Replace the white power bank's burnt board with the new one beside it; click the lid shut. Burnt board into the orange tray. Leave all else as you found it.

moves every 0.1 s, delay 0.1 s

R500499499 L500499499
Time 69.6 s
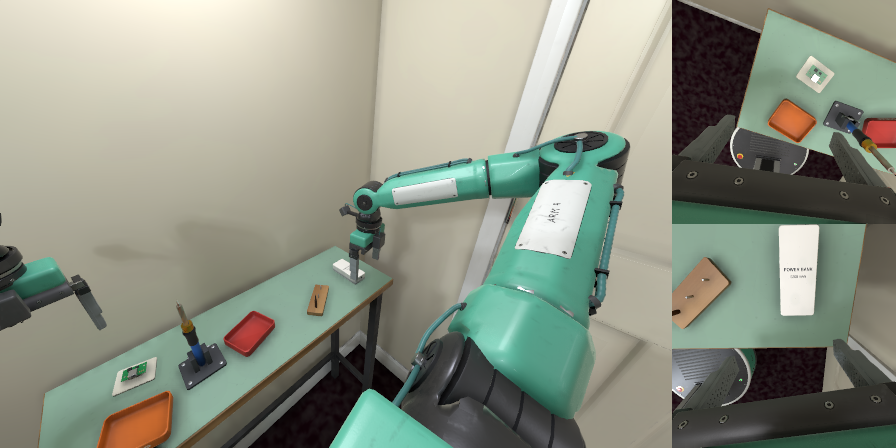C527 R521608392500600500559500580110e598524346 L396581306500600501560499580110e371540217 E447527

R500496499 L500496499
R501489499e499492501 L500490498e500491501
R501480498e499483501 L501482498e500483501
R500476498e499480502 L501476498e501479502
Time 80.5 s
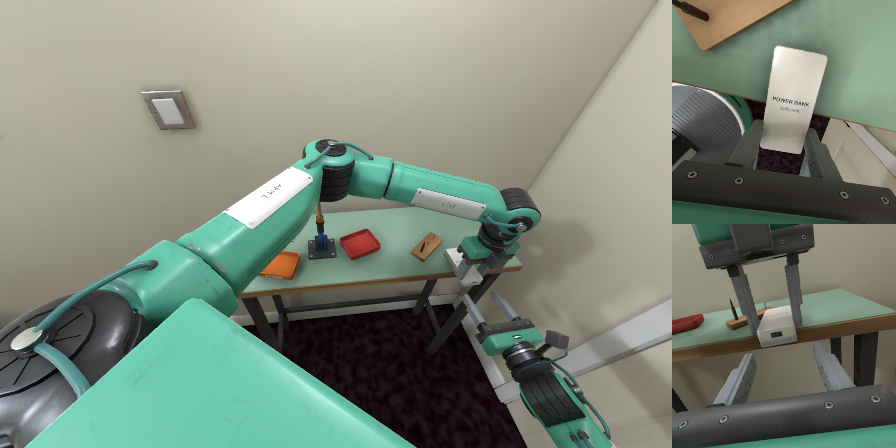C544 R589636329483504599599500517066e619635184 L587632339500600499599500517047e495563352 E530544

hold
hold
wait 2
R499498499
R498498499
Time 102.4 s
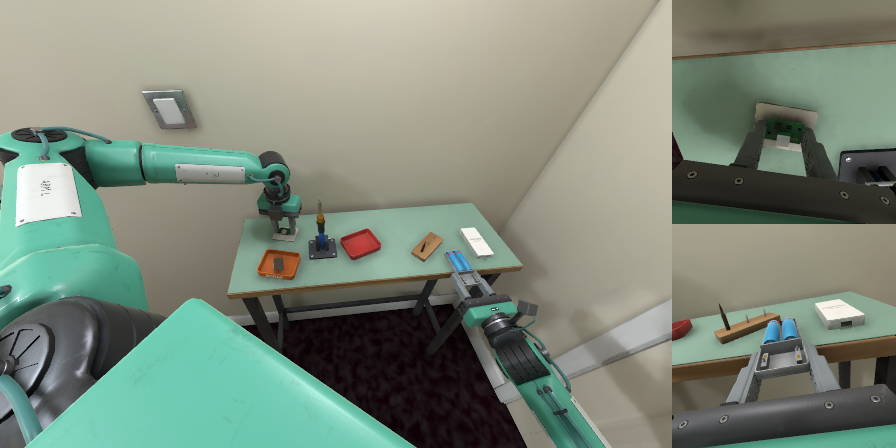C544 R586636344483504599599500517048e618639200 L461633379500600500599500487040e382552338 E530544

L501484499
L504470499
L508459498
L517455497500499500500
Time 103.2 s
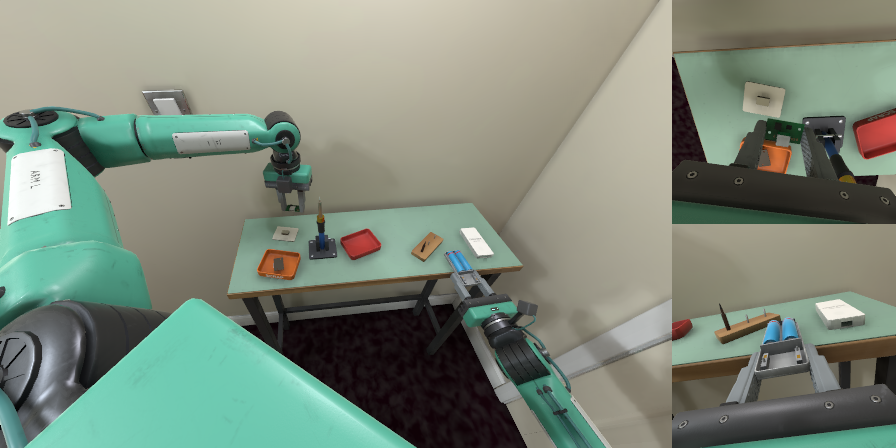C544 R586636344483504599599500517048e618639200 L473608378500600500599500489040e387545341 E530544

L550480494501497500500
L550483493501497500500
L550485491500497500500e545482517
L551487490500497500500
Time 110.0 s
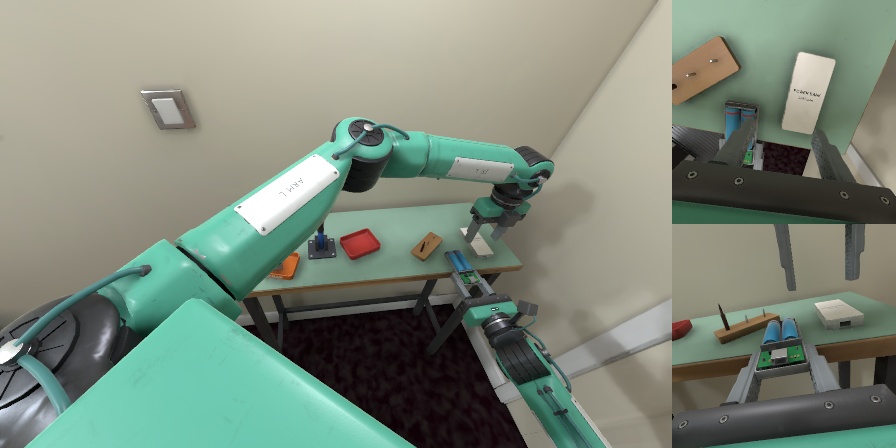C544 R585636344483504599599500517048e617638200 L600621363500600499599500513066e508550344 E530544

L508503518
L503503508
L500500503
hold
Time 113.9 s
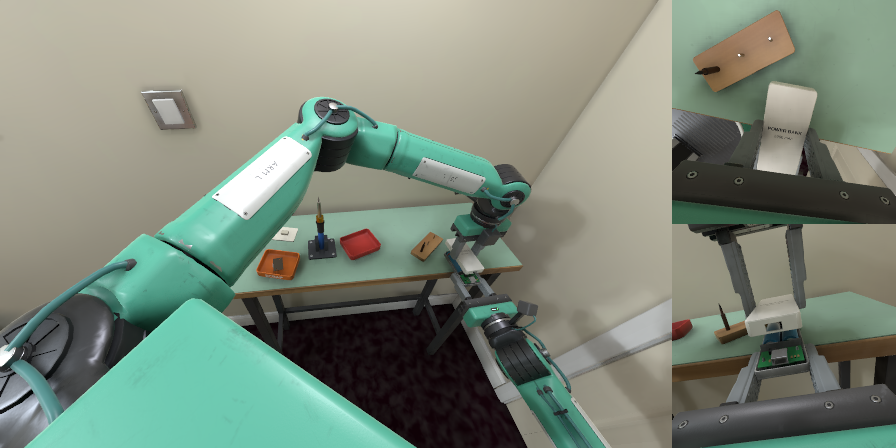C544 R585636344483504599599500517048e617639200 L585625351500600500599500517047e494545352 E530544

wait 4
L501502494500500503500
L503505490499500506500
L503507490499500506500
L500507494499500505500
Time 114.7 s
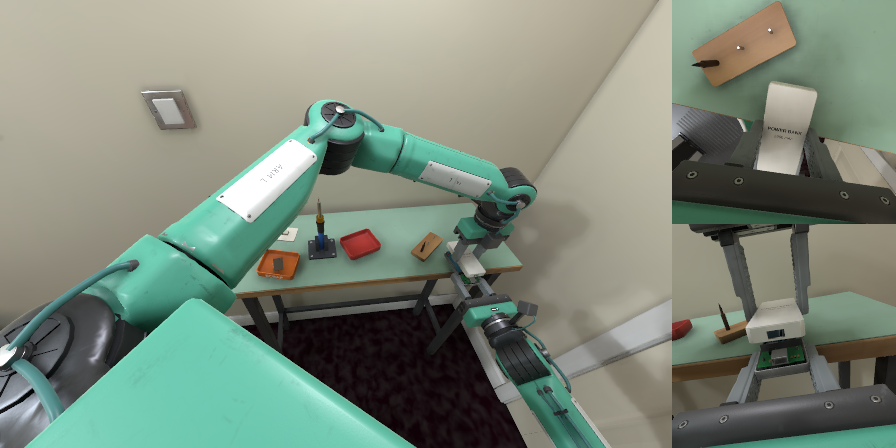C544 R586636344483504599599500517048e617639200 L586627349496600499599504517047e498546350 E530544

L499507497
L499505499
L498502500
hold
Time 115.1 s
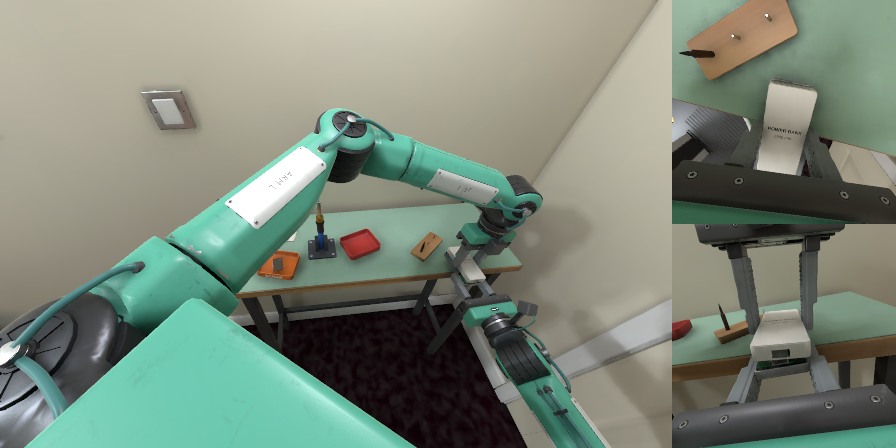C544 R585636344483504599599500517048e617639200 L586630347491600498598509517047e501549348 E530544

L497499500
hold
L498500499501500497500
L498502499501500494500
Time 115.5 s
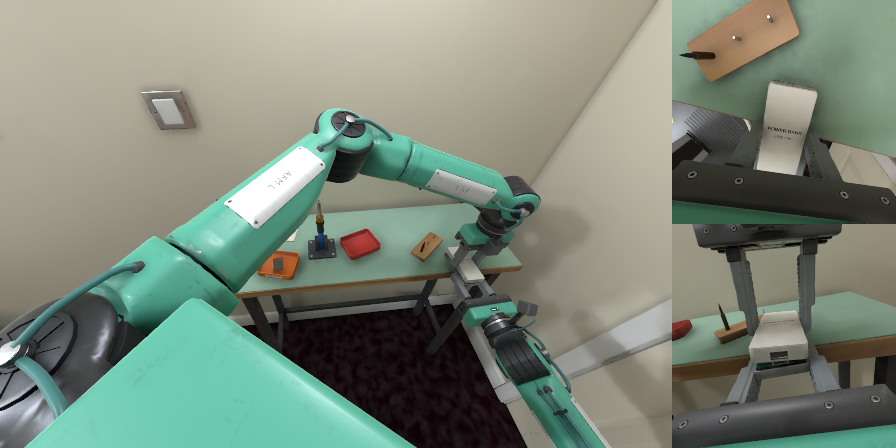C544 R585636344483504599599500517048e617639200 L586630347491600498598509517047e500549349 E530544

L499502500501500494500
L499502500501500495500
hold
hold
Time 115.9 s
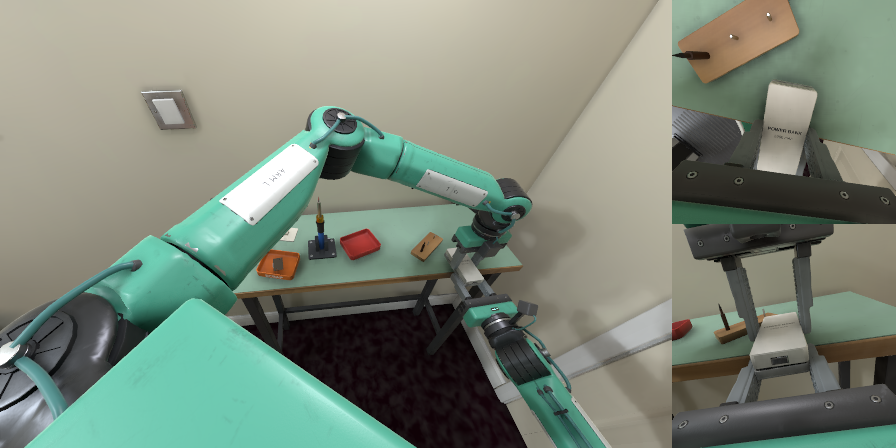C544 R586637344483504599599500517048e617639200 L586631347499600500599501517047e497548351 E530544

hold
L499504500
L499507500
L499509500
L499512500
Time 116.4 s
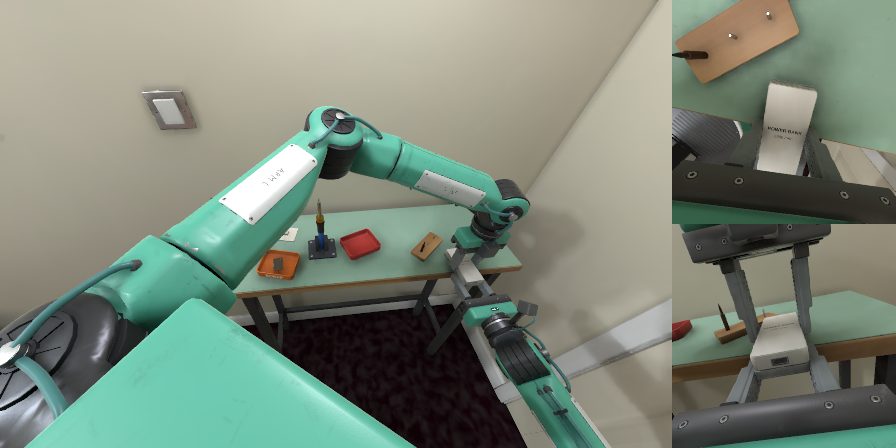C544 R586637344483504599599501517048e617639200 L586632347500600500599500517047e497549351 E530544

L499513500
L499514500
hold
hold
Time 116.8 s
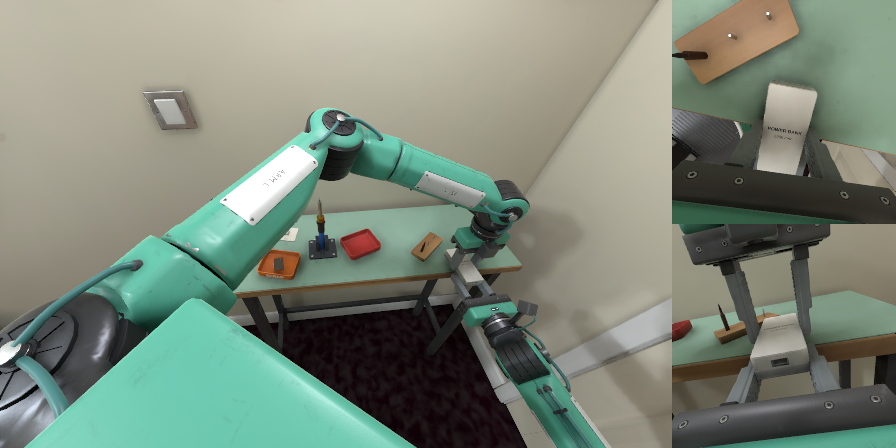C544 R586637345484504599599501516048e618639201 L586632348500600500599500517047e497549352 E530544

L499508499
L499504499
L499500499e501498499
L499497499
L499496499
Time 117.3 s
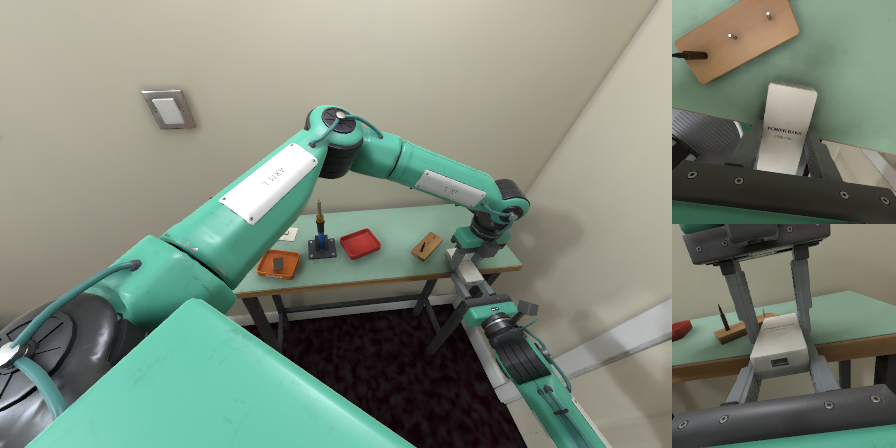C544 R586636344483504599599501517048e617639200 L586632347500600500599500517047e497548351 E530544

hold
hold
hold
R499500500500500499522
hold
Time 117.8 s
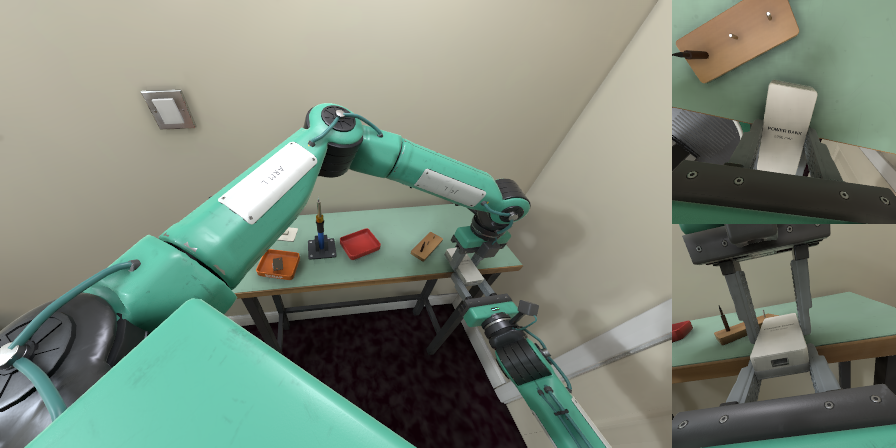C544 R586636344483503599599501517048e617639200 L586631347500600501599500517047e496547351 E530544

hold
hold
R499499498 L499498500
R500499492 L499493500
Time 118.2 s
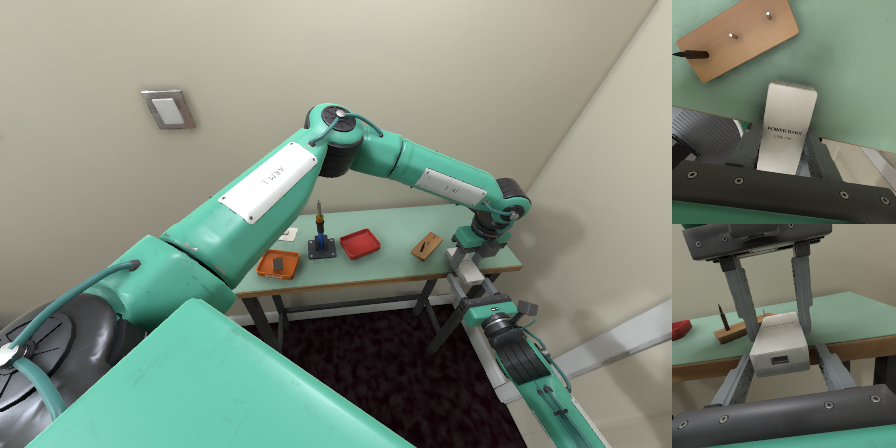C544 R586636344483504599599500517070e617639200 L586631347500600500599500517047e497547351 E530544

R501499484 L500487502
R504498471 L504481511500501500500
R505497463 L511479522
R504498468 L518486533500502500500
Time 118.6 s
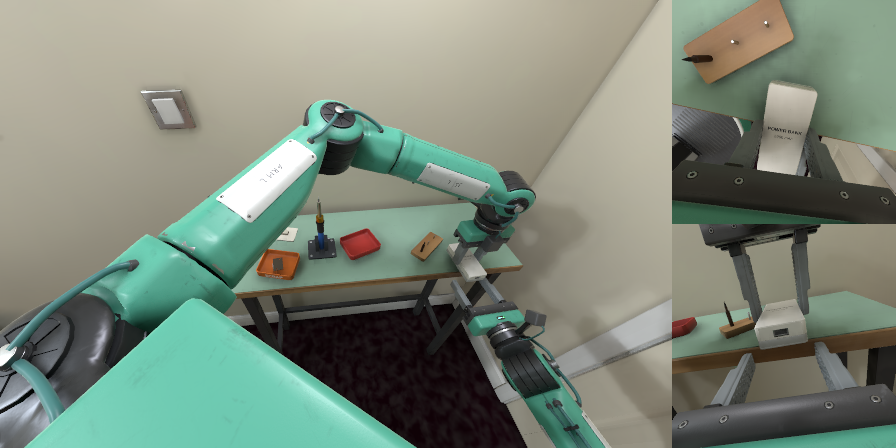C544 R587636337483504599599500517070e618638192 L587626349500600500599500516047e497546350 E530544

R502499479 L522496541
R501499491 L522504543500502499500
R500499498 L521508541501502499500
L515514530501502500500
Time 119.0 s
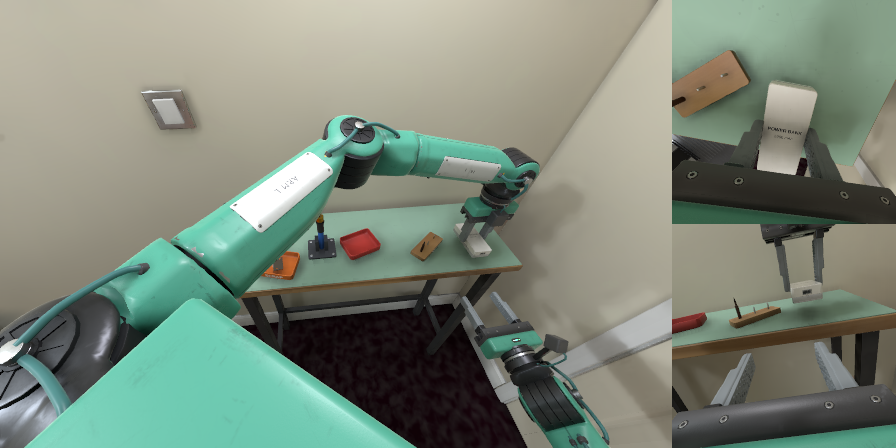C544 R588636327483504599599500517070e618635182 L596624366500600499599500513047e506552345 E530544

L509518517
L503516508
L499510502501500499519
L498504500
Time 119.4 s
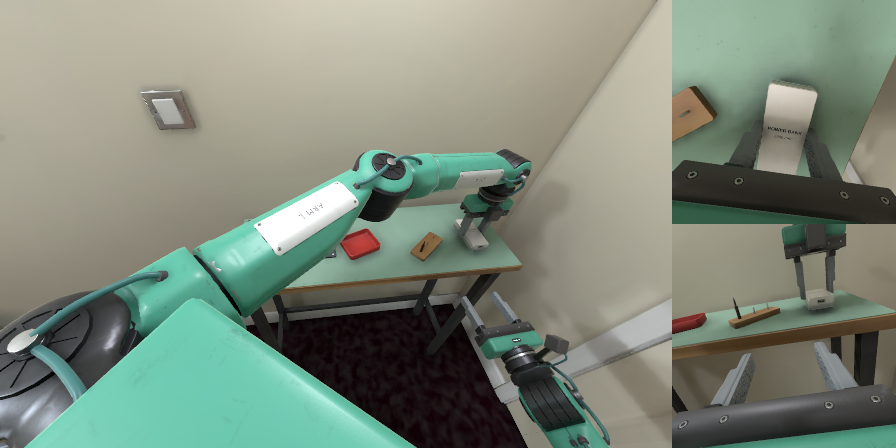C544 R588636327483504599599500517070e617636182 L601631376500600499599501512047e517562336 E530544

hold
R499499499
hold
L498495499
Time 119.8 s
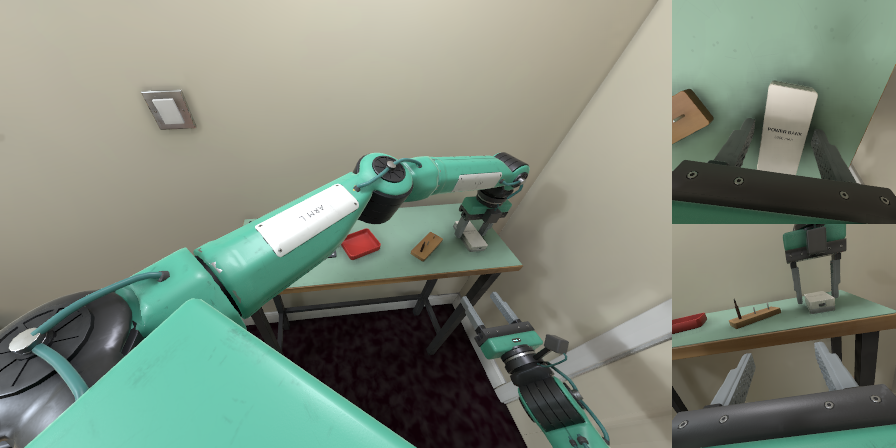C544 R588636327483504599599500517070e618636182 L601632376500600500599500512066e517562336 E530544

L498489499
L498478499
L498469499
L498465499
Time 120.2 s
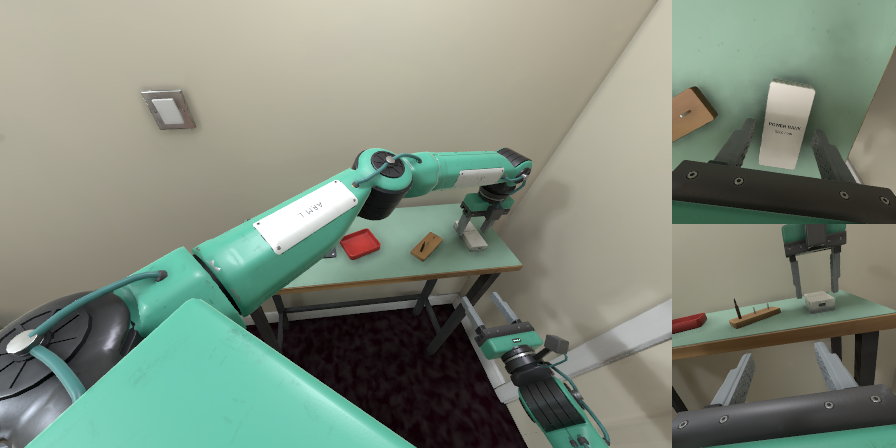C544 R588636327483504599599500517070e618636182 L601629376500600500599500512066e516559337 E530544

L498466499
L498474499
L498484499
L498492499
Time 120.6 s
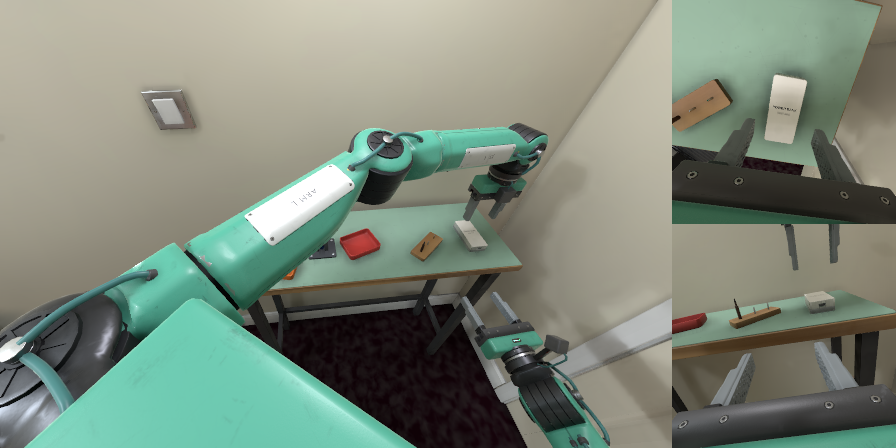C544 R588636327483504599599500517070e618636182 L601614376500600500599500512066e515552338 E530544

hold
hold
hold
hold
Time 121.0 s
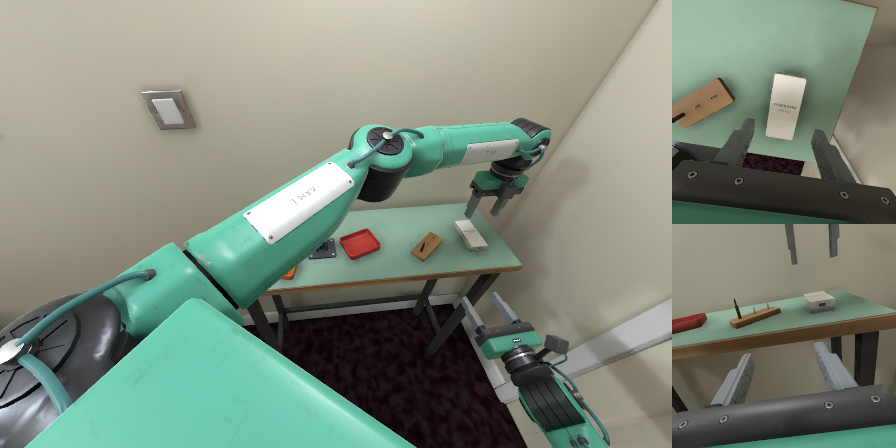C544 R588636327483504599599500517070e618636182 L601612376500600500599500512066e515551338 E530544

hold
hold
L497499499
hold
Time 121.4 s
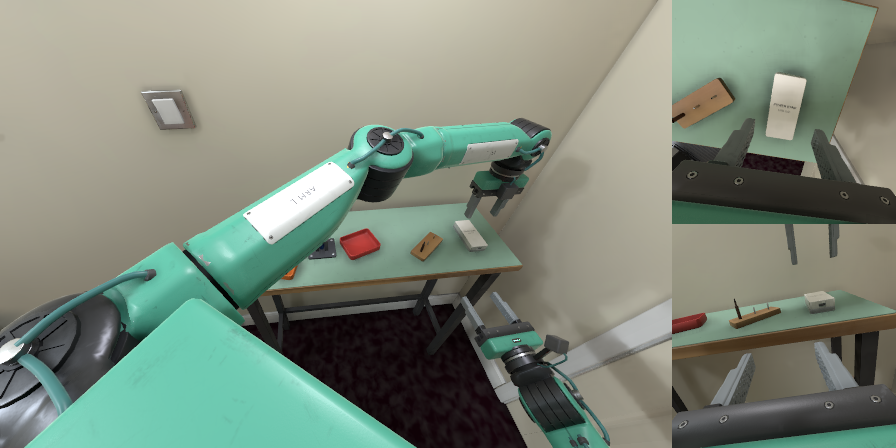C544 R588636327483504599599500517070e618636182 L601612376500600500599500512066e515551338 E530544

hold
hold
hold
hold
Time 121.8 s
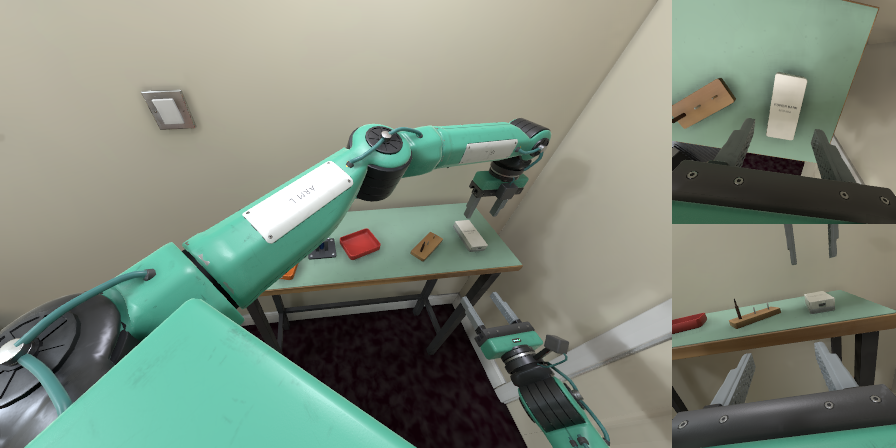C544 R588636327483504599599500517070e618636182 L601612376500600500599500512066e515551338 E530544

hold
hold
hold
hold
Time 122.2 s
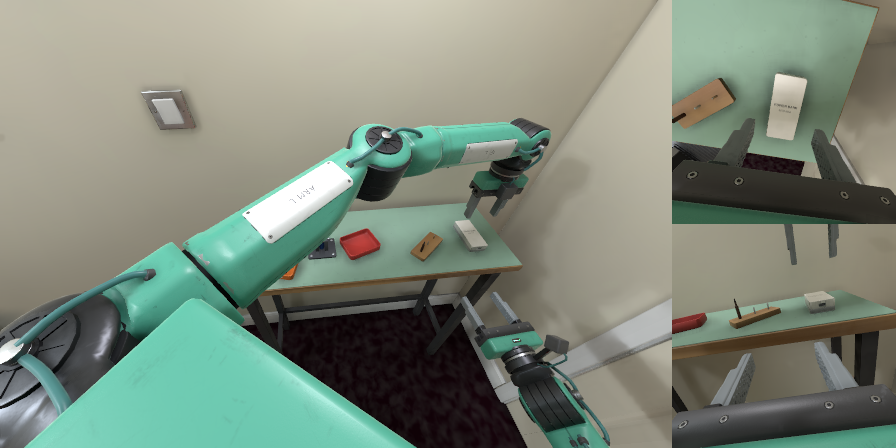C544 R588636327483504599599500517070e618635182 L601612376500600500599500512066e515551338 E530544

done
